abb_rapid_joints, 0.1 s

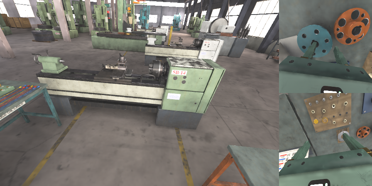R joints 108 49 -87 112 -119 123 20, 419 -220 295, 0 0 -100, -1 100 0, 110. L joints 84 32 -100 76 109 -86 55, 535 204 44, 0 0 -100, -28 -96 0, 58. Torso joints 397. Base. Camera -1295 -206 863, 6 -84 -54, -99 -11 6
T_ROB_R: MoveAbsJ [108.3,49.5,-87.4,111.5,-119.1,122.8,20.4], vmax, fine, tool0;
T_ROB_R: g_MoveTo 109.9;
T_ROB_L: MoveAbsJ [83.5,31.9,-99.6,76.3,109.4,-86.3,54.8], vmax, fine, tool0;
T_ROB_L: g_MoveTo 58.2;
Set_torso [396.8];
Set_base [0.0,0.0,0.0];

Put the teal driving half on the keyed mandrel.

T_ROB_R: MoveAbsJ [108.3,49.3,-87.4,111.3,-119.2,122.8,20.3], vmax, fine, tool0;
T_ROB_L: MoveAbsJ [81.9,31.3,-99.5,74.8,108.0,-84.8,53.6], vmax, fine, tool0;
Set_base [0.1,0.0,0.0];
